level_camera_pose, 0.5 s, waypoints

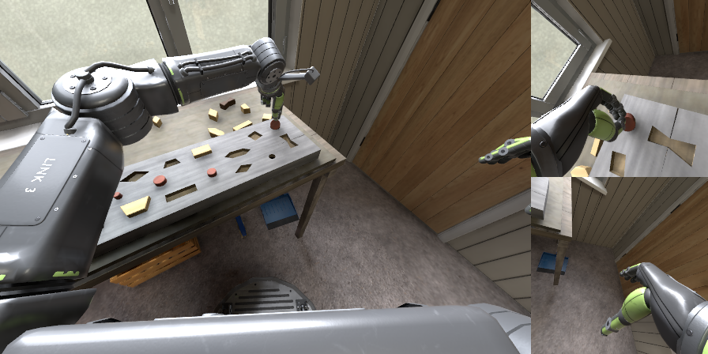R 457 264 201, 0 100 1, 12 -1 99, 96, tips 15 -12 123, 21 106 124, 4 106 125, -13 107 122, -28 104 102. L 33 335 522, -1 100 0, -18 0 -98, 0, tips 17 -44 119, 22 -57 123, 6 -58 122, -11 -43 56, -22 -42 51. Base. Head -2 51. Camera 424, 0 78 63, 100 0 0
R614566300500600501512499599096t500500500i500500500m500500500r500500500l500500500 L508584381499600500482500402000t500500500i500500500m500500500r500500500l500500500 B500500500 E500500

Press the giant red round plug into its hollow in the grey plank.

L508584381499600500482500402023t499516505i501491502m500492503r501503510l501503509
